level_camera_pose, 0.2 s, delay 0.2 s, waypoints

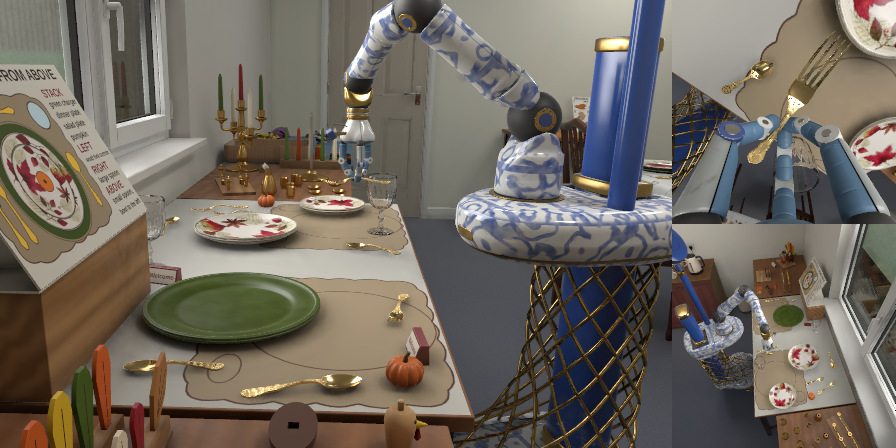R 59 279 1572, 1 100 -1, -18 1 98, 3, tips 0 -14 147, 6 4 146, -6 4 146. Base. Camera 457, 0 25 97, 100 -2 0
R515570643501600499482501598003t500500500i500500500m500500500 B500500500

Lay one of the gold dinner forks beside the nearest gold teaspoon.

R517594641501600499496501600000t500509496i491494495m508494495
